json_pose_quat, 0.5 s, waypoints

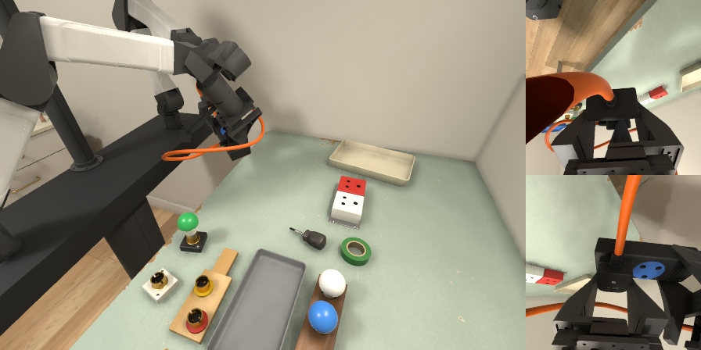R 401 134 156, 25 55 -80, -69 67 25, 47. L 325 206 143, 48 -34 -81, 72 68 14, 61. Camera 658 -426 466, -26 77 -59, 96 29 -3
{"right": {"position": [0.401, 0.134, 0.156], "rotation": [0.224, -0.333, 0.887, 0.227], "gripper": 0.047}, "left": {"position": [0.325, 0.206, 0.143], "rotation": [0.306, 0.398, 0.863, -0.057], "gripper": 0.061}}

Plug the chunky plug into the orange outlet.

{"right": {"position": [0.404, 0.138, 0.158], "rotation": [0.202, -0.348, 0.889, 0.220], "gripper": 0.035}, "left": {"position": [0.327, 0.209, 0.145], "rotation": [0.312, 0.387, 0.866, -0.056], "gripper": 0.051}}
